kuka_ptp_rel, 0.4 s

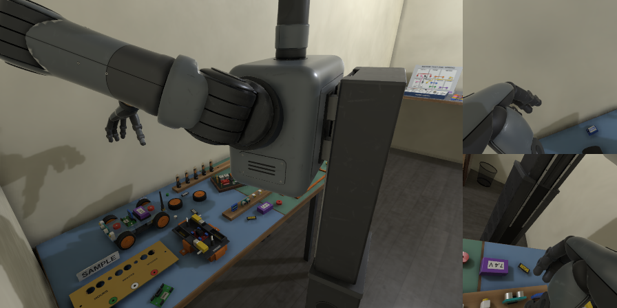R joints -8 66 -20 135 91 -85 -85, 278 -218 126, 0 1 -100, -63 78 1, 37, tips 17 20 123, 26 73 125, 6 73 124, -13 40 66. L joints 107 52 -99 96 -105 59 -106, 588 28 328, 0 0 -100, -100 0 0, 96, tips 17 13 122, 29 -106 123, 6 -107 125, -18 -107 121. Torso joints 786. Base. Camera -131 533 632, 48 -77 -42, -86 -51 -4

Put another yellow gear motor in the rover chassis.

R: PTP_REL {A1 -30.41, A2 6.22, A3 27.07, A4 -1.03, A5 8.50, A6 8.75, A7 -8.37}
R: GRIP(34.9)
R: SET_thumb({thumb_x 0.3, thumb_y 0.7, thumb_z 0.0})
R: SET_index({index_x -0.4, index_y -0.1, index_z 0.0})
R: SET_middle({middle_x 0.0, middle_y -0.3, middle_z 0.0})
R: SET_ring({ring_x 0.2, ring_y 0.0, ring_z 0.9})
L: PTP_REL {A1 0.04, A2 -0.04, A3 0.01, A4 0.04, A5 -0.02, A6 0.06, A7 0.08}
